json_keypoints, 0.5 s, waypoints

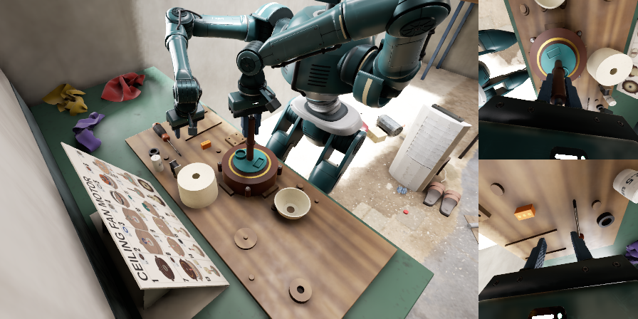R 459 -204 907, -5 -37 -93, 99 -14 0, 48. L 384 43 1017, 0 -1 -100, 93 -36 1, 21. Base. Camera 784 460 1485, -46 -54 -71, -75 66 -1
{"right": {"points": [465.6, -159.8, 1018.7, 425.6, -199.1, 907.3, 492.8, -208.4, 907.1]}, "left": {"points": [383.9, 44.6, 1136.8, 403.4, 35.5, 1016.9, 364.8, 50.4, 1016.7]}, "base": [0.0, 0.0, 0.000]}

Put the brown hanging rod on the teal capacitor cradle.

{"right": {"points": [465.0, -159.8, 1019.3, 425.0, -199.1, 907.9, 492.3, -208.4, 907.6]}, "left": {"points": [384.0, 43.5, 1137.9, 399.4, 36.0, 1018.0, 369.0, 47.7, 1017.8]}, "base": [0.1, -0.1, 0.000]}
